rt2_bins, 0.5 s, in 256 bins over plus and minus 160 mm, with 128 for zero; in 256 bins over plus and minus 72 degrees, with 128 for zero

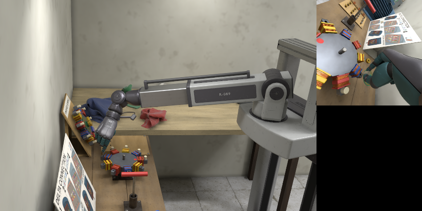R 695 -273 108, 22 -14 -97, 54 84 0, 0, tips 16 39 122, 16 62 122, 7 33 73, -8 29 66, -17 31 58. Base. Camera 1131 1182 986, -39 -83 -40, -91 40 7

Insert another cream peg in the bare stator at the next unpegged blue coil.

0 130 128 125 128 128 128 255 128 128 128 128 128 128 128 128 128 128 128 128 128 128 128 128 128 128
